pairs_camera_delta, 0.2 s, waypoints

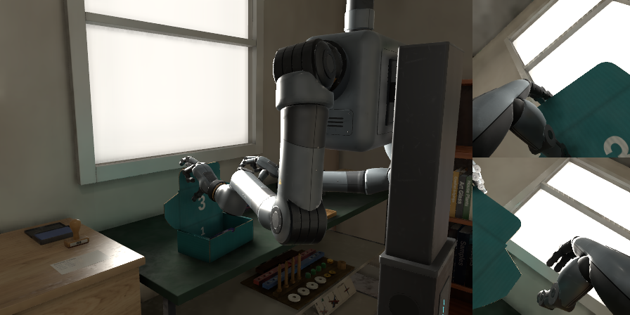R 37 68 1406, -75 46 49, -46 -88 11, 46, tips 17 15 124, 26 78 125, 6 78 124, -13 40 66. L -150 74 1195, -67 27 70, 27 96 -12, 96, tips 17 13 122, 29 -104 124, 6 -107 125, -13 -41 67. Base. Camera 1296, 0 -99 -16

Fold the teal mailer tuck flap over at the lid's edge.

R: position x=+0 y=+0 z=+0 grip=+1 thumb thumb_x=+0 thumb_y=-1 thumb_z=+0 index index_x=+0 index_y=+0 index_z=+0 ring ring_x=+0 ring_y=+0 ring_z=+0 | L: position x=+2 y=+18 z=+2 rotation rx=+0.0 ry=+0.5 rz=+0.1 thumb thumb_x=+0 thumb_y=-1 thumb_z=+0 index index_x=+0 index_y=-2 index_z=+0 middle middle_x=+0 middle_y=+0 middle_z=+0 ring ring_x=+0 ring_y=+0 ring_z=+0
